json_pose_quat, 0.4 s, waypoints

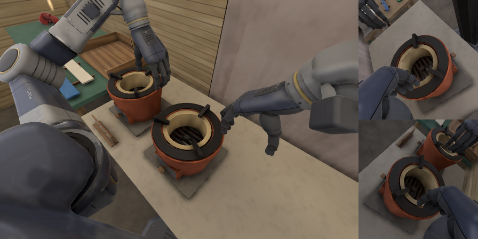R 323 -9 329, -6 -18 -98, 26 95 -19, 84, tips 15 -3 124, 21 96 125, 4 96 125, -12 96 122, -27 96 107. L 418 322 325, 5 22 -97, 26 94 22, 84, tips 15 2 124, 21 -96 126, 4 -96 125, -13 -97 121, -27 -94 107. Base. Camera 101 38 601, 56 30 -77, 47 -88 0
{"right": {"position": [0.323, -0.009, 0.329], "rotation": [0.019, -0.133, -0.986, 0.096], "gripper": 0.084, "thumb": [0.015, -0.003, 0.124], "index": [0.021, 0.096, 0.125], "middle": [0.004, 0.096, 0.125], "ring": [-0.012, 0.096, 0.122], "little": [-0.027, 0.096, 0.107]}, "left": {"position": [0.418, 0.322, 0.325], "rotation": [0.009, 0.133, 0.985, 0.112], "gripper": 0.084, "thumb": [0.015, 0.002, 0.124], "index": [0.021, -0.096, 0.126], "middle": [0.004, -0.096, 0.125], "ring": [-0.013, -0.097, 0.121], "little": [-0.027, -0.094, 0.107]}, "base": [0.000, 0.000, 0.000]}

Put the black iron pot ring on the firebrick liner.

{"done": true}
